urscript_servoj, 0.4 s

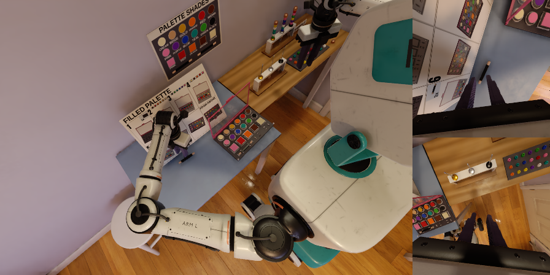R joints 119 67 -98 108 -73 104 -114, 400 -340 232, 0 1 -100, -41 -91 0, 30. L joints 89 47 -91 92 87 -92 -17, 492 276 71, -3 8 -100, -89 -46 0, 30. Torso joints 280. Base. Camera 115 289 857, 41 -16 -90, -60 -79 -13
servoj([2.0845, 1.1731, -1.7147, 1.8787, -1.2732, 1.8216, -1.9844]) # right
rq_move(196) # right
servoj([1.5501, 0.8234, -1.5913, 1.6095, 1.5265, -1.6142, -0.3009]) # left
rq_move(196) # left
set_torso([0.280])
set_base([0.000, 0.000, 0.0000])

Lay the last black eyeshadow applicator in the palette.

servoj([1.5063, 0.8956, -1.5612, 1.6954, 1.5190, -1.5456, -0.7762]) # left
set_base([0.000, 0.000, 0.0001])
